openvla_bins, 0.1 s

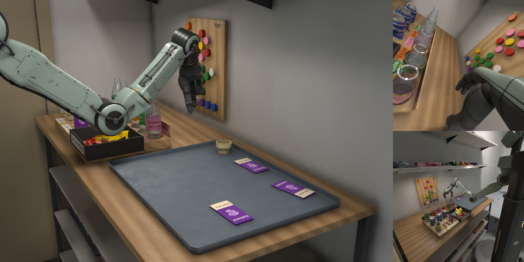R -21 -92 1518, 13 96 25, 3 -26 97, 68, tips 19 13 149, 31 100 150, 8 100 150, -13 48 80. Base. Camera 523, 0 -95 -31

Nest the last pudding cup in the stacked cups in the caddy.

141 138 118 129 126 131 151 128 128 128 128 128 128 128 128 128 128 128 128 128 128 128
